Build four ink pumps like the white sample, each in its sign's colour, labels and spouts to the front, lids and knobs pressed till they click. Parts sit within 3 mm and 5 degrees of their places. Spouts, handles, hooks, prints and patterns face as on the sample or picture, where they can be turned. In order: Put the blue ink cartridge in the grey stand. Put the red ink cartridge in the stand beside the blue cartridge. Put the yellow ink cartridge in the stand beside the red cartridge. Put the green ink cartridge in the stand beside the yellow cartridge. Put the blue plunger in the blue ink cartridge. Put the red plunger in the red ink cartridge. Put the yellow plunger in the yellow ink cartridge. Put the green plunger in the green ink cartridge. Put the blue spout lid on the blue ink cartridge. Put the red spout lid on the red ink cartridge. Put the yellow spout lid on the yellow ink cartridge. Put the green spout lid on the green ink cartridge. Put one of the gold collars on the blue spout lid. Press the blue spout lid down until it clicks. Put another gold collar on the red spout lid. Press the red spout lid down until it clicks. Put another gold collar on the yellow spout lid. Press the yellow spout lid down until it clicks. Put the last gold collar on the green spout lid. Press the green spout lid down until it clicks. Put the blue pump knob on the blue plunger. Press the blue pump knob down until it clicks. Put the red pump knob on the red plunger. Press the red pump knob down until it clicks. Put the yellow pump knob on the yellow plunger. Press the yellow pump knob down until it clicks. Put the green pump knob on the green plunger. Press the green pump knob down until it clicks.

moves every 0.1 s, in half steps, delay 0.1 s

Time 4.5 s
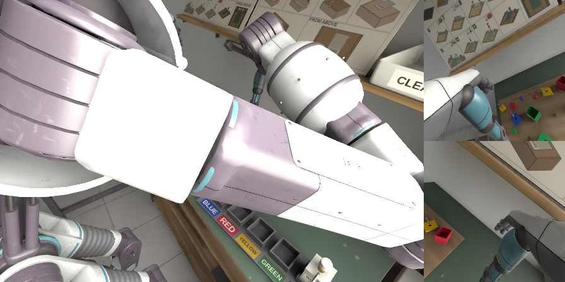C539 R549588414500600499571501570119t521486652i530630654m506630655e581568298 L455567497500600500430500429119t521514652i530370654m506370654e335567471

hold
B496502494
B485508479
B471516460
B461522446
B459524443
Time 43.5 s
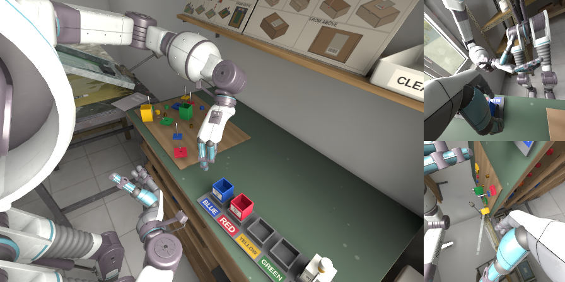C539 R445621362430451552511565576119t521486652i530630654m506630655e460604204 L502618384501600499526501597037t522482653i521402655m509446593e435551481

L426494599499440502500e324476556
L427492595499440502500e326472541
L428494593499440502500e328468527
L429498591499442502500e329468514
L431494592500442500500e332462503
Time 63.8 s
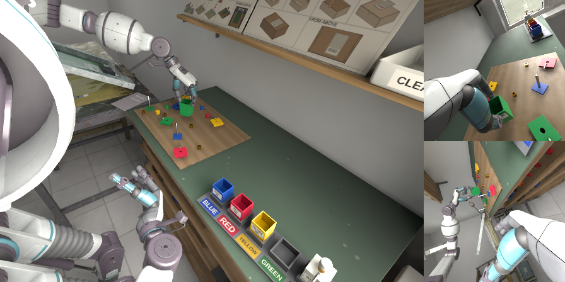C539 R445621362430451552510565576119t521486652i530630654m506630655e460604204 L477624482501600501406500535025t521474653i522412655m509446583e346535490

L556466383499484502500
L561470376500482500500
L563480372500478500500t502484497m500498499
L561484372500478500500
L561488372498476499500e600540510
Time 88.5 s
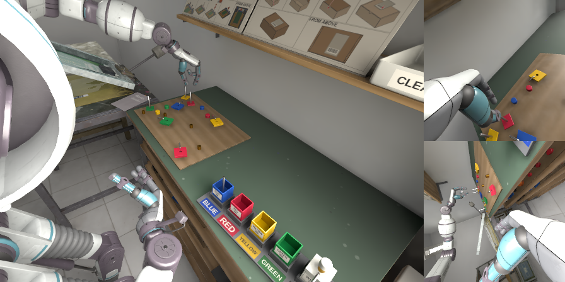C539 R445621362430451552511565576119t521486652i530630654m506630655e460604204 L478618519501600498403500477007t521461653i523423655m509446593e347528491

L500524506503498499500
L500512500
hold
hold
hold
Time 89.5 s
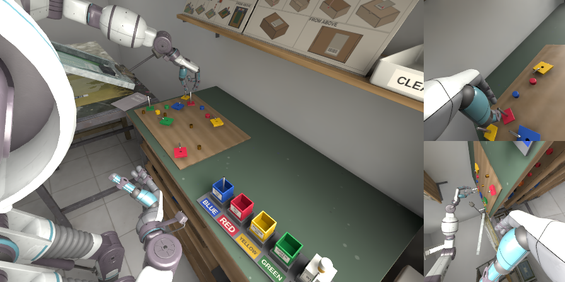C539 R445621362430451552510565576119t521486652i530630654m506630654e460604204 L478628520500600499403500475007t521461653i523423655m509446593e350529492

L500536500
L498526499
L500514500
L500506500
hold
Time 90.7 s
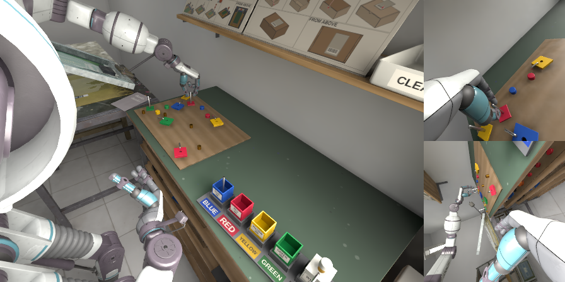C539 R445621362430451552510565576119t521486652i530630654m506630654e460604204 L478634520500600499403500475000t521457653i524427655m509446593e352530493

Lt500496500
Lt500499499i500502499
Lt501496498i501504498m500500499
Lt501492497i501508497m500501496
Lt501491497i501509497
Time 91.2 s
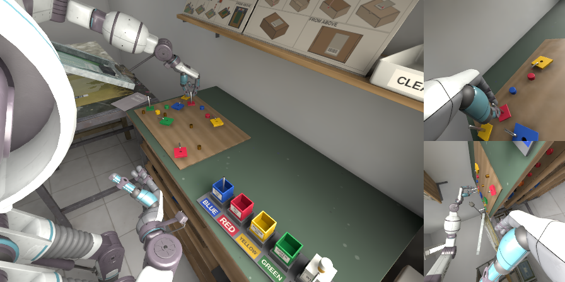C539 R445621362430451552510565576119t521486652i530630654m506630654e460604204 L478634520500600499403500474000t522454653i524430655m509446592e352530493

L500494500m500500496
L500484500m500500496
L501470492500502500500m500500496
L506462474500504500500m500500496
L517458449500508500500
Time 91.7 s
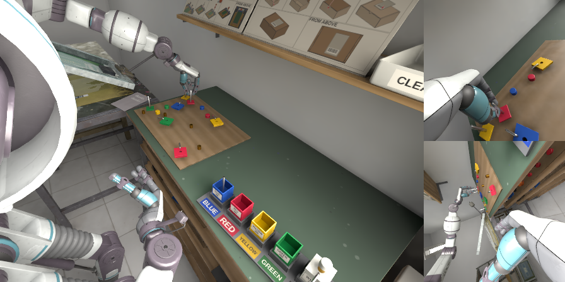C539 R445621362430451552510565576119t521486652i530630654m506630654e460604204 L478630519500600499403500475000t522454652i524430654m509446586e350529492

L527460420499512502500m500500496
L534464395499514502500e512492503
L536468379499516502500m500500496e517490505
L539470371497518501500e527494507
L540476369497520501500m500499498e533498510
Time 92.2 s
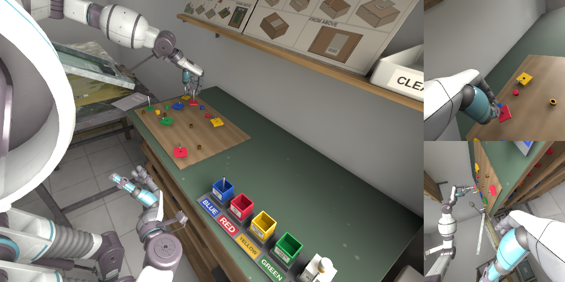C539 R445621362430451552510564576119t521486652i530630654m506630655e460604204 L485620496499600500401499486000t522454652i524430654m509446580e353528493

L539474371497522501500e539500510
L539476371497524501500m500498499e552498511
L539478371497524501500
L540478369497524501500
L540478369497524501500
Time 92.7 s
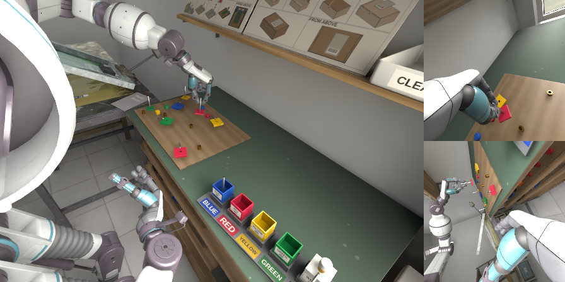C539 R445621362430451552510565576119t521486652i530630654m506630654e460604204 L494615467498600499400498503000t522454652i524430655m509444579e362527495

L540476369497526501500e583498509
L540478369497526501500e593494507
L539478371497526501500e599494503
L539478371497526501500e603498498
L540476369497526501500e609498494
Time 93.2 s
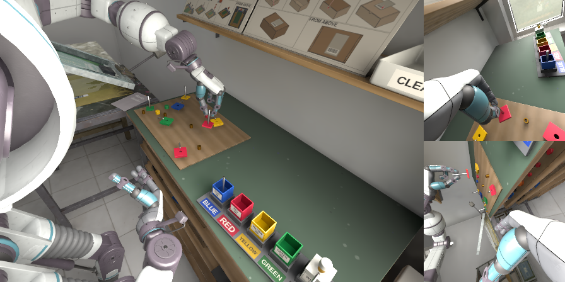C539 R445621362430451552510565576119t521486652i530630654m506630655e460604204 L505609431497600498404497527000t522454652i524430654m509444578e389527497

L540476369497526501500e614498487
L539478371497526501500e616498482
L539476371497524501500e619496474
L539478371497524501500e622496469
L540478369497522501500e623496461
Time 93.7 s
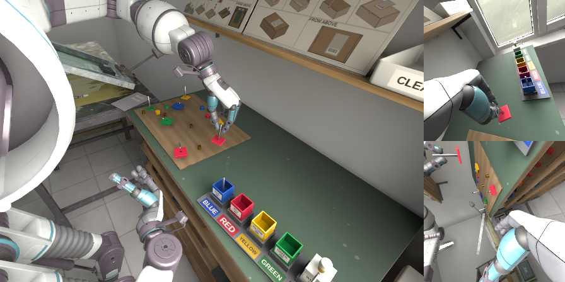C539 R445621362430451552510565576119t521486652i530630654m506630655e460604204 L513604401495600498411497546000t522454652i524430655m509444578e413527493

L540480369496522500500e622498454
L540486369496520500500e620502447
L540496369498520499500e620508438
L537510377498518499500e611518434
L532528390498516499500e595528434
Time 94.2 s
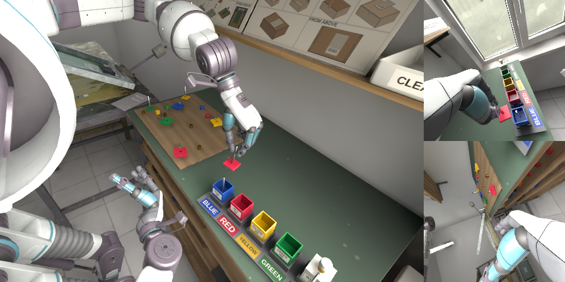C539 R445621362430451552510565576119t521486652i530630654m506630655e460604204 L523600369494600497421497562000t522454652i524430655m509444578e444526481

L524546419498512499500e568538448
L515554450498510499500e542540463
L508552477e516536483
L501540492498502499500e503528493
L500520500e498516499
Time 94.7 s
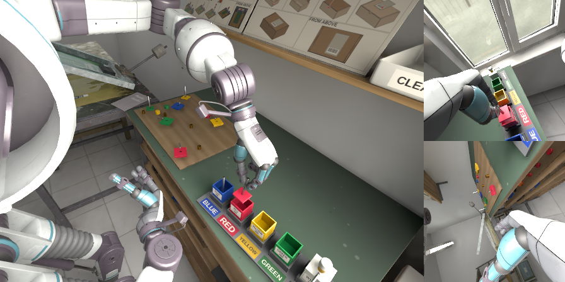C539 R445621362430451552510565576119t521486652i530630654m506630655e460604204 L529611350493600497428497570000t522454652i524430655m509444578e460535468

L499508502e497506503
hold
hold
hold
L500502500498502499500
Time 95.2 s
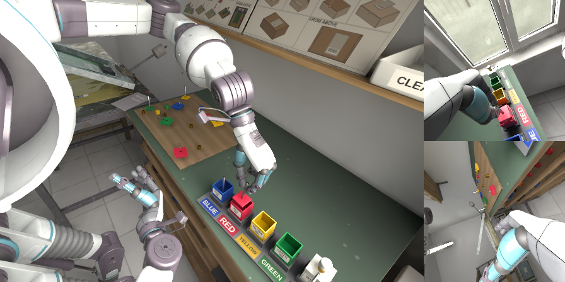C539 R445621362430451552510565576119t521486652i530630654m506630654e460604204 L529613350493600497428497570000t522454652i524430655m509444578e460536468

L502504501
L501508503
L501510503498500499500
L501512503
L502510501
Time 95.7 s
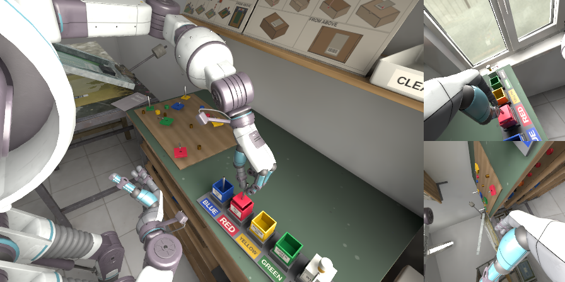C539 R445621362430451552510565576119t521486652i530630654m506630655e460604204 L529615350494600495429499570000t522454652i524430655m509444578e459538469

L502506501
L503504499
L504504500
L503506499
L500506500500500496500
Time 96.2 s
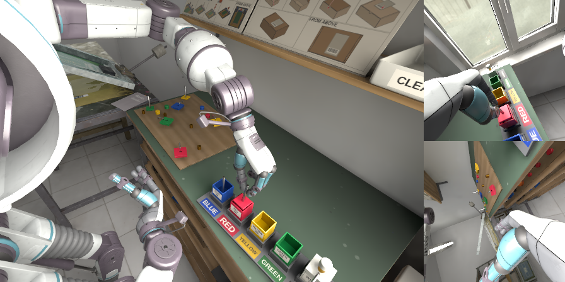C539 R445621362430451552510565576119t521486652i530630654m506630654e460604204 L530616350494600495429499570000t522454652i524430655m509444578e459539469

L496508500499500493500
L491510501499500491500
L491512501499500493500
hold
L504498500501500503500
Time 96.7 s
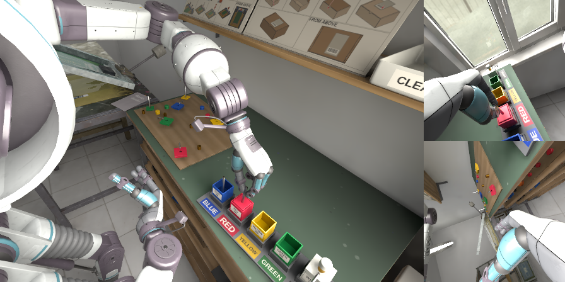C539 R445621362430451552511565576119t521486652i530630654m506630654e460604204 L529618350499600495429503570000t521453652i524430654m509444578e457542470

L504496500
hold
hold
hold
hold
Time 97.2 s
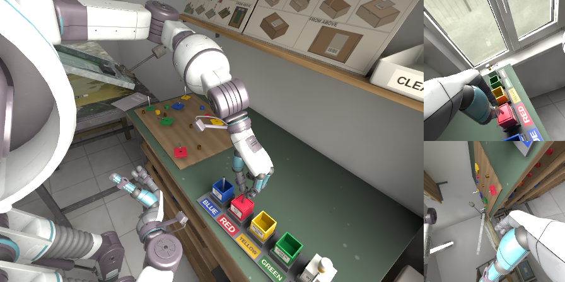C539 R445621362430451552510565576119t521486652i530630654m506630655e460604204 L529618350498600495429502570000t521453652i524430655m509444578e458541469

hold
L500506500498500499500t502492498i502510497
L497512501497500497500t502491498
L495520502498500495500t502490497
L495524502498500495500
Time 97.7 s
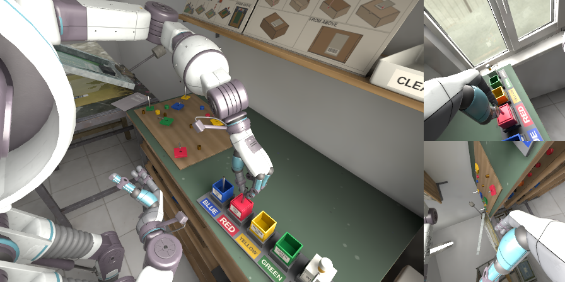C539 R445621362430451552510565576119t521486652i530630654m506630655e460604204 L529619350499600494429504570000t522453653i525431655m509444578e456544470

L496528500500500496500i501511496
L497526501500500496500
L497524501
L497520501
L500514500
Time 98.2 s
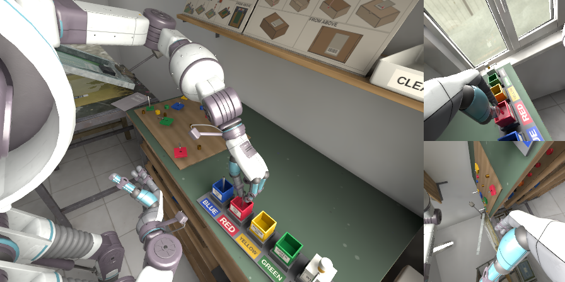C539 R445621362430451552510565576119t521486652i530630654m506630654e460604204 L529624350503600493429507570000t522453653i524431655m509444578e454548471

L500510500
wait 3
Lt501493498i501508497
Lt500498499i500503499
Lt500501500i500499500
hold
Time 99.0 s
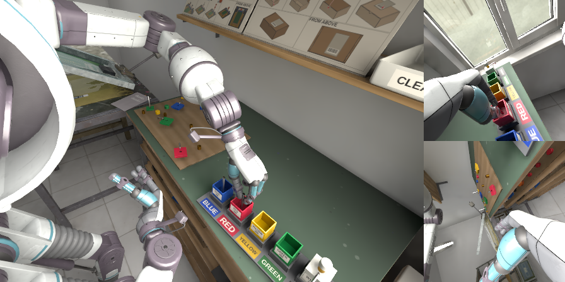C539 R445621362430451552510565576119t521486652i530630654m506630655e460604204 L528625350503600493429507570000t522454653i524430655m509444579e454549470

Lt500501500i500499500
Li500499500
Lt500503500i499497500
Lt500505500i499494500m500502503
Lm500500505
Lm500501510
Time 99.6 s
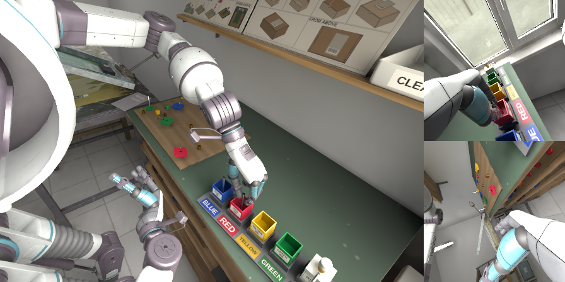C539 R445621362430451552510565576119t521486652i530630654m506630655e460604204 L528626350503600493429507570004t521459653i524424655m509445581e454550470

L500498500t500502500
L500488500m500499505
L500474500t500501501m500500503
L502454501m499500503e504466506
L500444504e502456510
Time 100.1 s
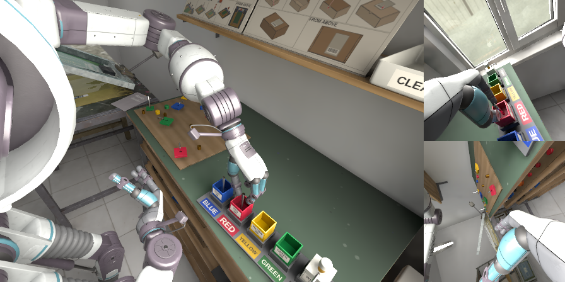C539 R445621362430451552510565576119t521486652i530630654m506630655e460604204 L528622350503600493429507570007t521461653i523423655m509445590e454548471

L493446521m500500502e487456521
L486460544500498500500m500500502e464464533
L475474579500494500500e436466549
L467482608499492502500e410464560
L460494626499492502500e389468566
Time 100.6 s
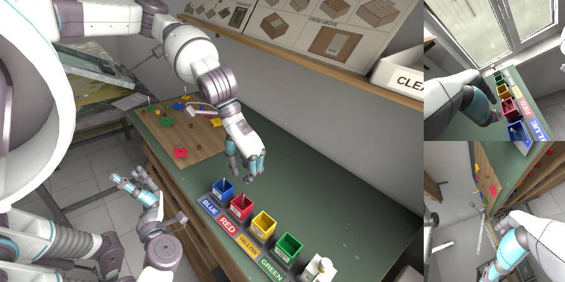C539 R445621362430451552510565576119t521486652i530630654m506630654e460604204 L524612364503600494427507568007t521461654i523423655m508446593e443537480

L458496634501492503500e380468562
L456502635501490503500e377472554
L459500637501490503500e377470545
L457506638501490503500e378474537
L459506639501488503500e379476529
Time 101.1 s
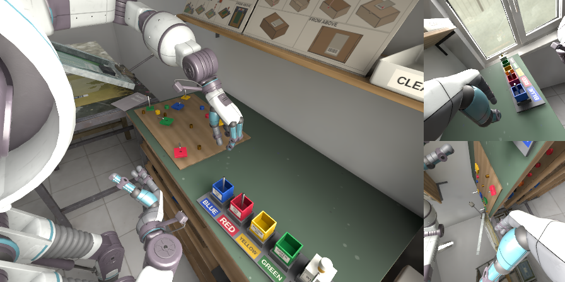C539 R445621362430451552511565576119t521486652i530630654m506630654e460604204 L515611395503600494422506563007t521461654i523423655m508446593e418531492

L457506638501488503500e382482522
L459502637504488502500e385484514
L458506636503488503500e392490509
L458504636503488503500e399490503
L457508638501486503500e400496499
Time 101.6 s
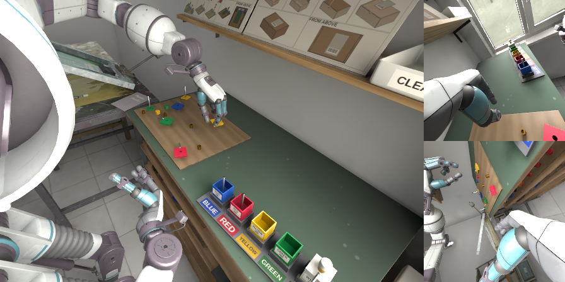C539 R445621362430451552511565576119t521486652i530630654m506630655e460604204 L504612429502600495416505554007t521461654i523423655m508446593e388527497

L458504636502486501500e406496495
L457504638502486501500e419498492
L457504638504488502500e426498490
L459506637504488502500e437498491
L459506637504488502500e446500490
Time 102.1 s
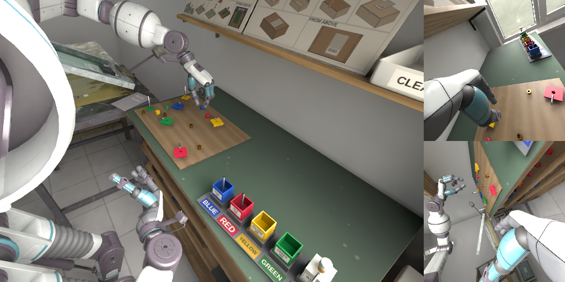C539 R445621362430451552511565576119t521486652i530630654m506630654e460604204 L493614464502600497411503545007t521461654i523423655m508446593e365526495

L458506636501488503500e456502490
L457504638501488503500e463502491
L458506636502488501500e473502493
L457508638504488502500e476502494
L458508636504490502500e486502496
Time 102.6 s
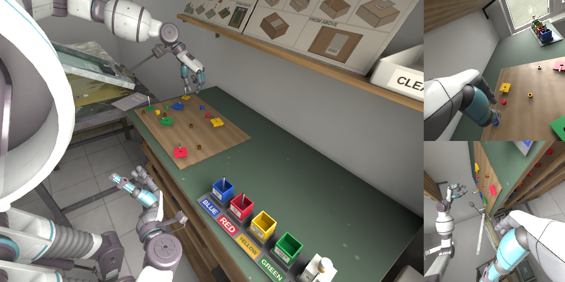C539 R445621362430451552510565576119t521486652i530630654m506630654e460604204 L482615498502600497406503535007t521461654i523423655m508446593e354527493

L458508636504490502500e496504498
L461512629502490501500e504506502
L464518615502492501500e512508503
L470524592502494501500
L480518572
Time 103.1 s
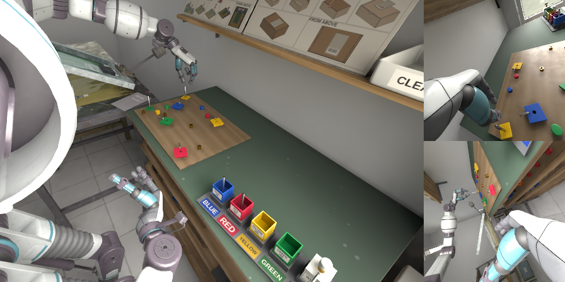C539 R445621362430451552511565576119t521486652i530630654m506630655e460604204 L472618532502600498404502528007t521461654i523423655m508446593e354529493

L487528542501498503500
L496522520502498501500
L498512506
hold
hold
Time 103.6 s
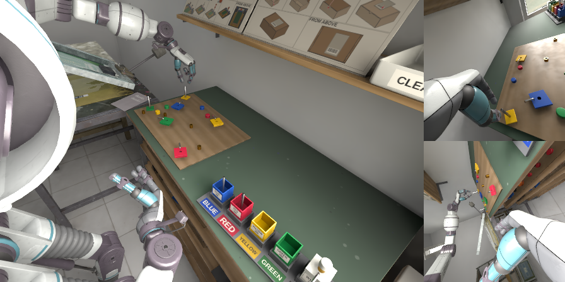C539 R445621362430451552510565576119t521486652i530630654m506630655e460604204 L470623538501600499404501526007t521461654i523423655m508446593e356531493

hold
hold
L499508497
L499516493501500503500
L497530492
L498538495501498503500
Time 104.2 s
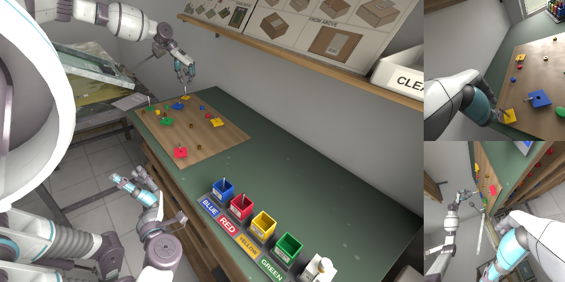C539 R445621362430451552510565576119t521486652i530630654m506630654e460604204 L469625537500600500404500526007t521461654i523423655m508446593e356531493

L498542499
L502536501
L500526500
L501514498
L500506500
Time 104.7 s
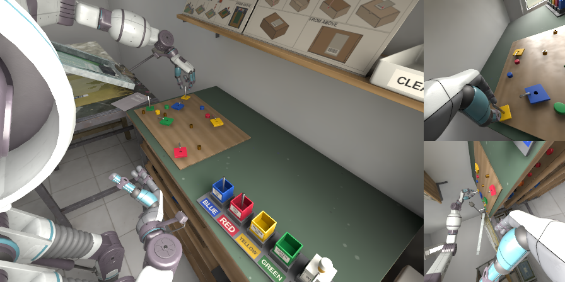C539 R445621362430451552510565576119t521486652i530630654m506630654e460604204 L469633537499600500403499525007t521461654i523423655m508446593e358534494

Le506494502
hold
hold
hold
Lt500495500i500503500
Lt500494499i500504500
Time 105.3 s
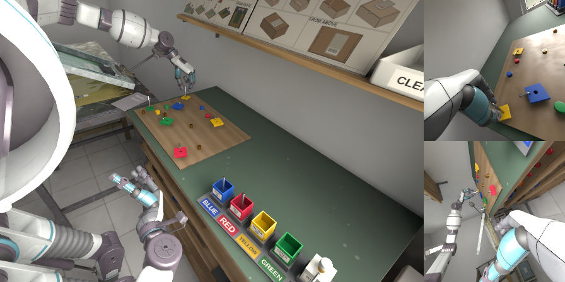C539 R445621362430451552510565576119t521486652i530630654m506630654e460604204 L469634537499600500403499526007t521461654i523423655m508446593e359533494

Lt500494499i500505500
Lt500495500i501505500
Li501505500
Lt500497500i501505500
Lt500499499i500502499
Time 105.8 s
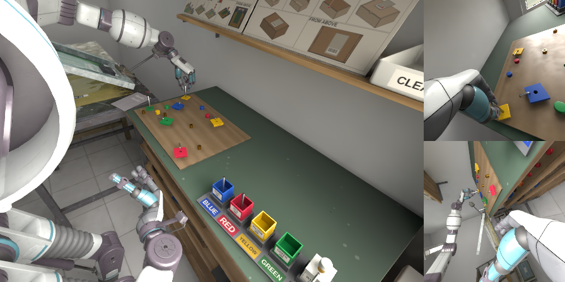C539 R445621362430451552510565576119t521486652i530630654m506630655e460604204 L469634537499600500403499525000t521454653i524428655m508445593e359533494

Lt500496498i500505498m500500498
Lt501492497i501507497m500501496
hold
L501494498i501507498m500500496
L501482498m500500496
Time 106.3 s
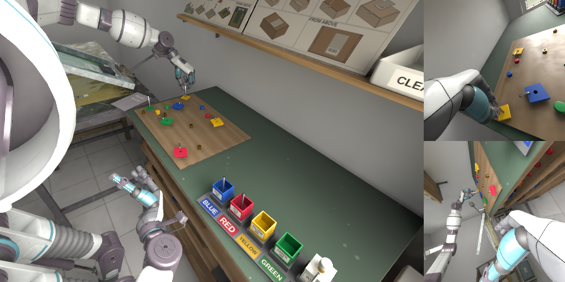C539 R445621362430451552510565576119t521486652i530630654m506630654e460604204 L469634537499600500403499525000t521453653i524430654m508446590e359533494

L504468491t501492498m500500496
L509462473500502500500m500500496
L520460443m500500496
L533462412499504502500i501508497m500500496
L541466387497506501500m500500496e490480498
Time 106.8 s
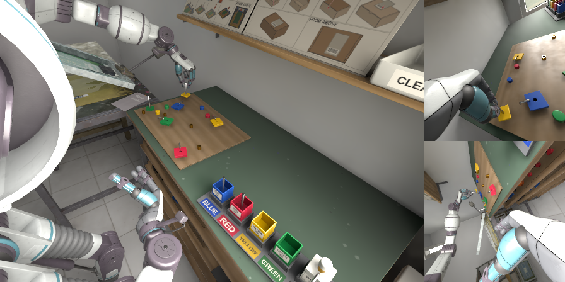C539 R445621362430451552510565576119t521486652i530630654m506630654e460604204 L472626529499600500403499526000t521453653i524430655m508446583e354530493

L547470374e497480501
L546474370498506499500m500499498
L548478366499506502500
L550476367500508500500
L550478367497506501500e534488508
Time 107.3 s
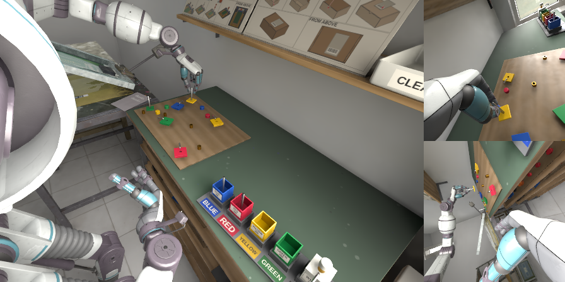C539 R445621362430451552510565576119t521486652i530630654m506630655e460604204 L482620501498600500405499530000t521453653i524430654m508445580e355527493

L547482368497506501500e542488509
L549478369497508501500e550488510
L548482366497508501500e559496510
L548480366498508499500e563492509
L548478366498508499500e575492508
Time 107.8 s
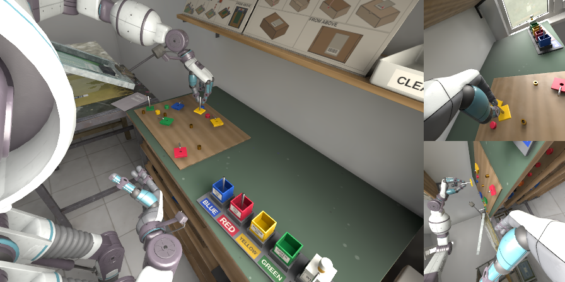C539 R445621362430451552510565576119t521486652i530630654m506630654e460604204 L495614464497600499407498537000t521453653i524430654m508445579e370524496

L547480368497508501500e582496506
L549480369499508502500e592496504
L550480367500508500500e602492500
L548480366498508499500e606494495
L547480368497508501500e611502488
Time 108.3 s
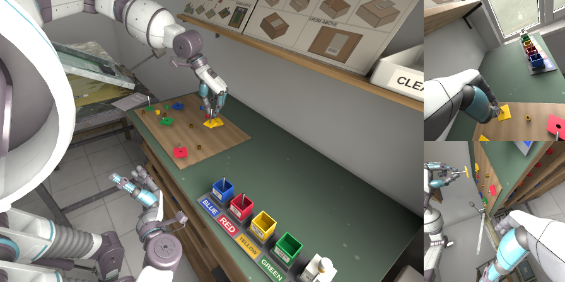C539 R445621362430451552510565576119t521486652i530630654m506630654e460604204 L506609434497600499409497542000t521453653i524430654m508445579e388523497

L547480368497508501500e616504482
L547480368500508500500e621500475
L548482366498508499500e624500468
L548480366498508499500e625502462
L547480368498506499500e624504453
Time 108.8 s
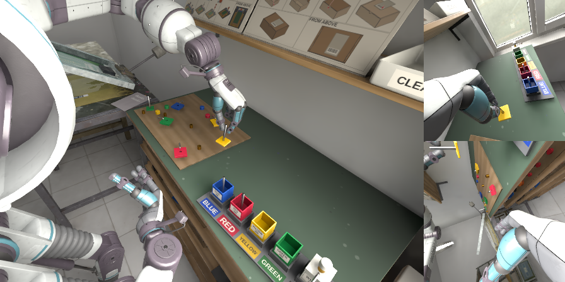C539 R445621362430451552510565576119t521486652i530630654m506630655e460604204 L519604398495600498413497549000t521453653i524430654m508445579e424523490

L547480368500506500500e623502446
L549480369500506500500e622500437
L548484366497506501500e621504430
L548488366498506499500e615508423
L547496368498506499500e613512413
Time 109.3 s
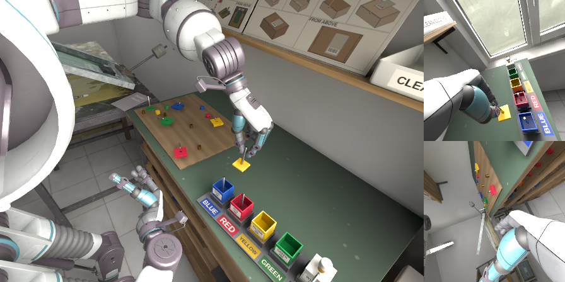C539 R445621362430451552510565576119t521486652i530630654m506630654e460604204 L530600368494600498415496553000t521453653i524430654m508445579e449523477

L547510374498506499500e600518412
L541532387498504499500e584532418
L532544414499504497500
L519558445
L509554473
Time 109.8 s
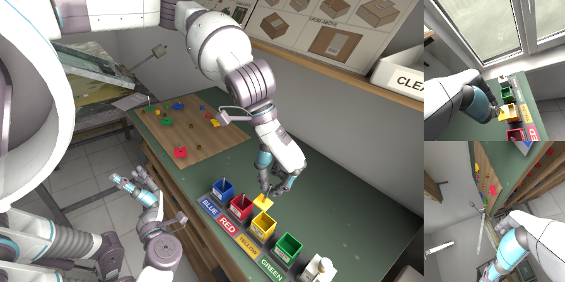C539 R445621362430451552510564576119t521486652i530630654m506630654e460604204 L541604338494600498418496557000t521453653i524430654m508445579e473528457

L501542492498502499500
L500522500
L499510502
hold
hold
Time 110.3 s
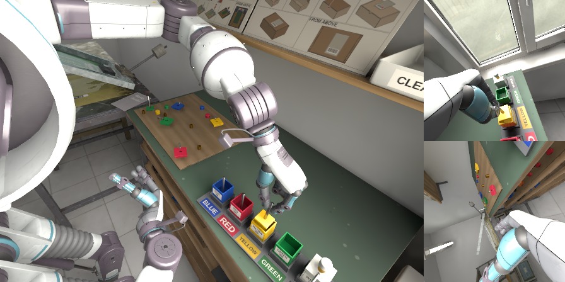C539 R445621362430451552510565576119t521486652i530630654m506630655e460604204 L542613334494600497418497558000t521453653i524430654m508445579e475535453

hold
hold
L503504503500504500500
L504508506500506500500
L504510506499508502500
L502510505499506502500
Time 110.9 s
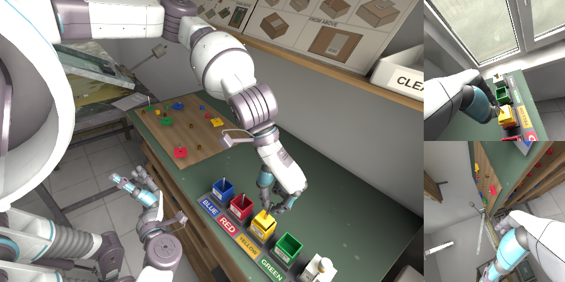C539 R445621362430451552510565576119t521486652i530630654m506630655e460604204 L543614335494600497420497560000t521453653i524430654m508445579e475535453

L501510503e502498501
L500508500e503498499
L503504499
L507502499
L504506500499500497500
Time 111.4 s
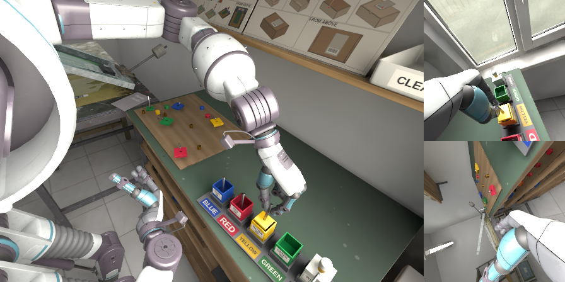C539 R445621362430451552511565576119t521486652i530630654m506630655e460604204 L543616336493600497421496562000t521453653i524430654m508445579e475535453

L498508499500500496500
L493510501500500494500
L491512501500500494500
L500500500500500500500
L504498500
